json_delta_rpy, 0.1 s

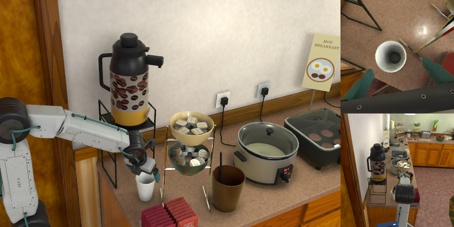R 523 -389 158, 38 -13 -91, -33 -95 0, 105. Camera -693 -613 1224, 84 9 -53, 14 -99 5

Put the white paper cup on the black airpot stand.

{"arm": {"position": {"x": 6.2, "y": 3.4, "z": -4.9}, "rotation": {"roll": 0.8, "pitch": 2.1, "yaw": 0.2}}}
